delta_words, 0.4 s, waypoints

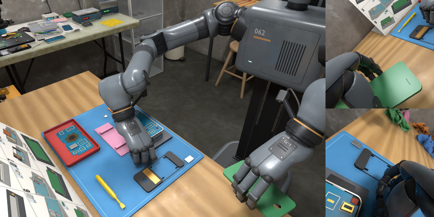R -63 551 477, -1 100 3, 57 3 -82, 0, tips 17 34 108, 25 58 110, 6 44 75, -13 41 66. L 199 444 310, 1 100 0, 89 -1 47, 67, tips 17 -6 124, 27 -90 125, 6 -90 125, -16 -90 121. Camera 1355, 0 61 79, 100 1 0

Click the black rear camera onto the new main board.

R down 1t501504497i500495497m500500496r500500497 L right 0 close 15t500487500i502507500m499504500r498501500
